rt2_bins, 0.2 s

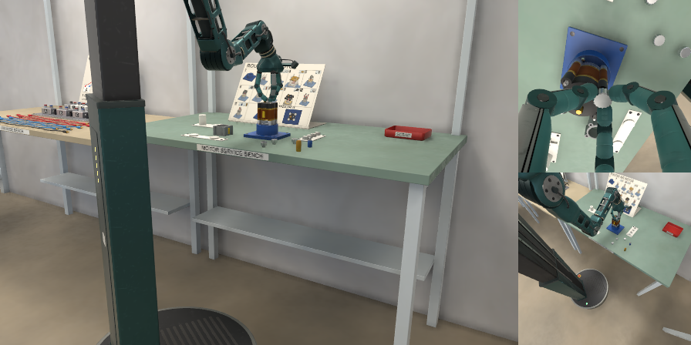R 476 266 1003, 0 0 -100, -95 -31 0, 16, tips 0 -18 151, 12 7 150, -14 8 151. Base. Camera -300 -1185 1166, 43 86 -26, 89 -45 0

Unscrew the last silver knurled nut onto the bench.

0 128 128 129 128 128 128 254 128 128 128 128 128 128 128 128 128 128 128 128
